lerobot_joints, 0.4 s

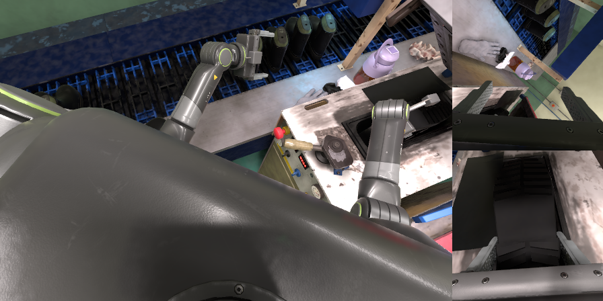R joints 26 6 68 -31 -65 57, 662 -353 252, 51 -52 -69, -71 -70 0, 84. L joints 18 3 94 -147 55 88, 647 125 356, 74 -47 -47, 61 19 77, 108. Torso joints 921. Camera 111 21 886, 33 15 -93, 41 -91 0
{"right_j1.pos": 26.4, "right_j2.pos": 6.4, "right_j3.pos": 68.3, "right_j4.pos": -30.5, "right_j5.pos": -65.0, "right_j6.pos": 56.9, "right_grip.pos": 77, "left_j1.pos": 17.6, "left_j2.pos": 2.8, "left_j3.pos": 93.7, "left_j4.pos": -146.8, "left_j5.pos": 55.5, "left_j6.pos": 87.6, "left_grip.pos": 98, "t1.pos": 921.1}

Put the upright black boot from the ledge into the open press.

{"right_j1.pos": 26.4, "right_j2.pos": 5.8, "right_j3.pos": 63.9, "right_j4.pos": -33.1, "right_j5.pos": -60.9, "right_j6.pos": 60.0, "right_grip.pos": 68, "left_j1.pos": 17.4, "left_j2.pos": 2.8, "left_j3.pos": 93.8, "left_j4.pos": -146.7, "left_j5.pos": 55.5, "left_j6.pos": 87.6, "left_grip.pos": 98, "t1.pos": 921.5}
